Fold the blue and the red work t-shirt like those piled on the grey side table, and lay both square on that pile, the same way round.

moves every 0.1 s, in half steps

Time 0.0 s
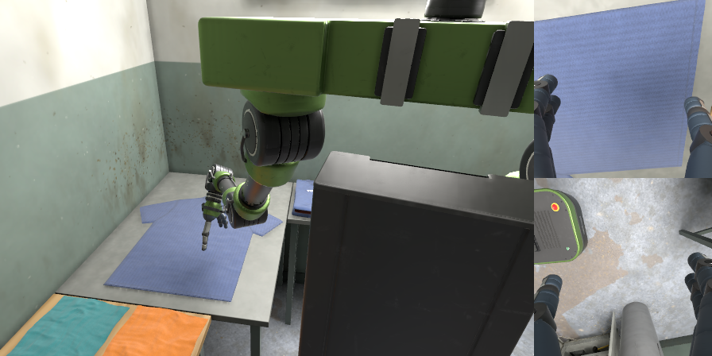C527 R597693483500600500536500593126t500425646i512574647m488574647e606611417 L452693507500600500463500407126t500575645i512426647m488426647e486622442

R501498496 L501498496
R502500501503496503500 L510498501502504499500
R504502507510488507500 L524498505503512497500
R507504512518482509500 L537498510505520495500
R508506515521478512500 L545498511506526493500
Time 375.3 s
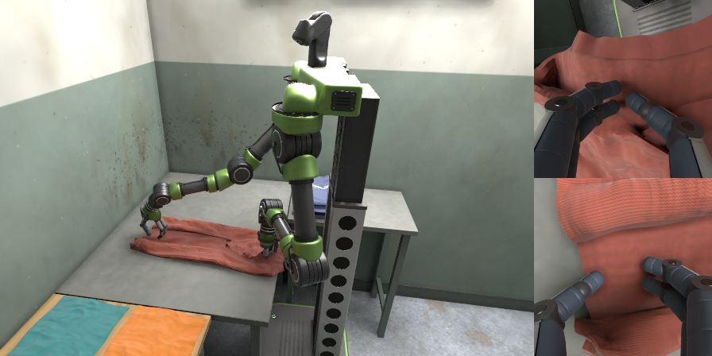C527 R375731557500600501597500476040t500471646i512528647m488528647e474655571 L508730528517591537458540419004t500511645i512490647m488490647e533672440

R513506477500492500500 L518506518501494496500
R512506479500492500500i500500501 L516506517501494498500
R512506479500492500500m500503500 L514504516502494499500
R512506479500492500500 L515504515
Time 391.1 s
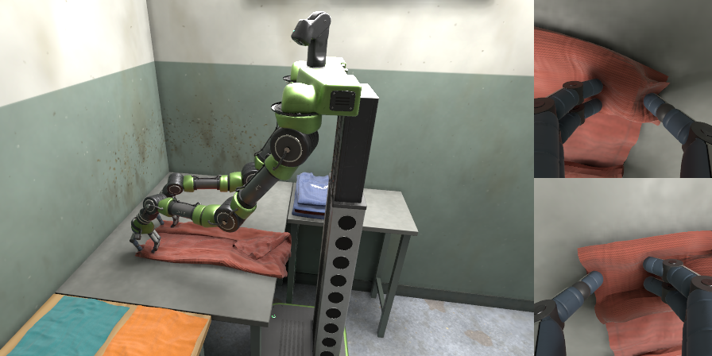C527 R385729576500600500597500475042t500470646i512529647m488529646e488666580 L375729530501600500400501503042t500531646i512471647m488471647e472662496

R502514499
hold
hold
R502504501
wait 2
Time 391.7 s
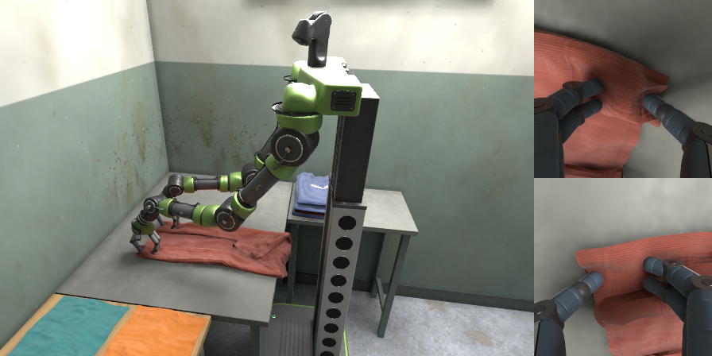C527 R385730576500600500597500475042t500470645i512529647m488529646e488666580 L375730530500600500400500503042t500530645i512471646m488471647e471662496

R506504500t500505500i500495500m500495500 L506506500t500495500i500505500m500505500
R509504498 L511506499
R511504497t500505500i500495500 L513506497m500505500
R513504497t500505500i500495500m500495500 L515506498t500495500i500505500m500505500
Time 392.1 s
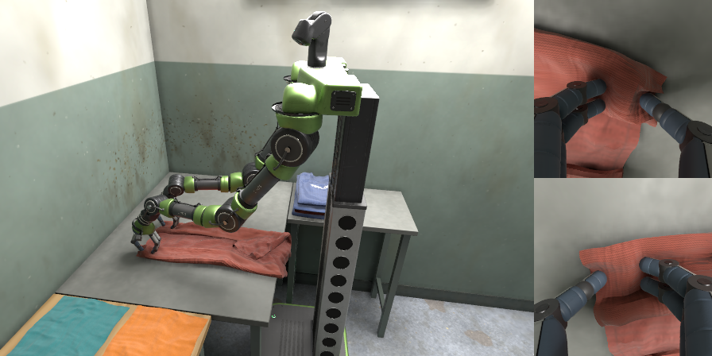C527 R386730576500600500597500475033t500474645i512524646m488525646e488666580 L375730530500600500400500503034t500526645i512475646m488475647e472662496

R513504497t500505500i500495500 L517506499m500505500
R515504498500500500500t500505500i500496500m500496500 L517506499t500496500i500504500m500505500
R516504496t500505500i500496500m500496500 L517506499t500495500i500504500m500505500
R516504496t500505500i500496500m500496500 L517506499i500504500m500505500
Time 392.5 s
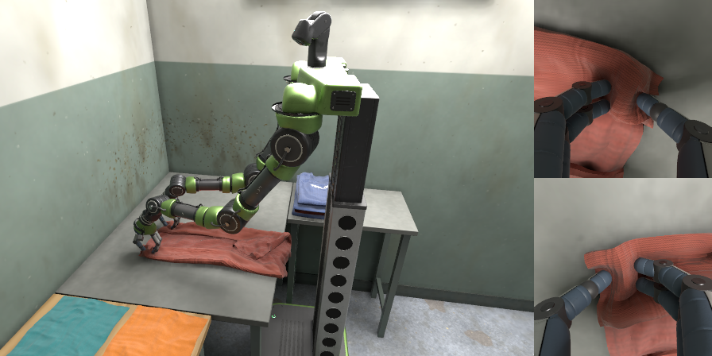C527 R387730575500600500597500475023t500480645i512519646m488520646e490667580 L377730530500600500400500503025t500523645i512480646m488481647e474664496

R516504496t500505500i500496500m500496500 L517506499t500495500i500504500m500505500
R515504498t500505500i500496500m500496500 L517506499t500495500i500504501m500505500
R515504498t500505500i500496500 L517506499t500495500m500505500
R515504498t500505500i500496501m500496501 L515506498t500495500i500504501m500505500
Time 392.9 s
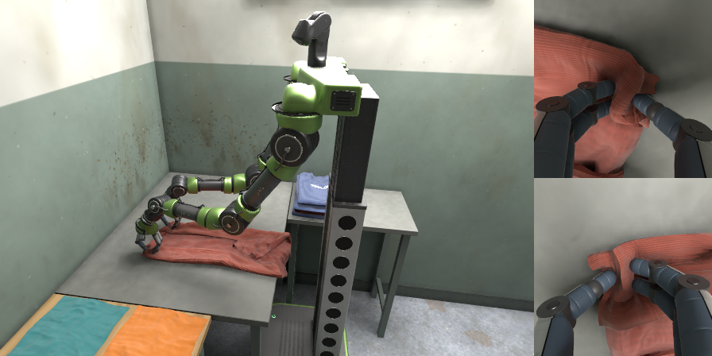C527 R389730575499600500597501475014t500484646i512515646m488516646e492668580 L379730530500600500400500503017t500519646i512484647m488486647e475665495

R511504497t500505500i500496501 L513508497t500499500i500505500m500505500
Rt500505500i500496500m500496500 Li500505500m500505500
Rt500506500i500494500m500495500 Lt500501500i500505500m500505500
Rt500501500i500494500m500494500 Li500505500m500505500
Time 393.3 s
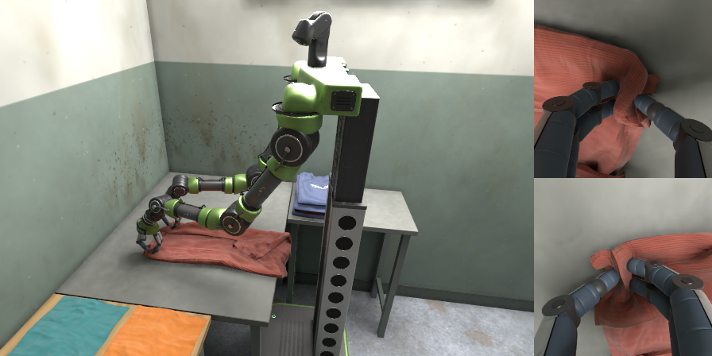C527 R389730575499600500597501475008t500487646i512512647m488513647e493669580 L380730530500600500400500503014t500521646i512489647m488490647e476665495

Ri500494499 Li500506500m500506500
Ri500492499m500493499 Li500506499m500506499
Ri500492499m500493499 Li500506499m500507499
Rt500502499m500493499 Li500506499m500507499
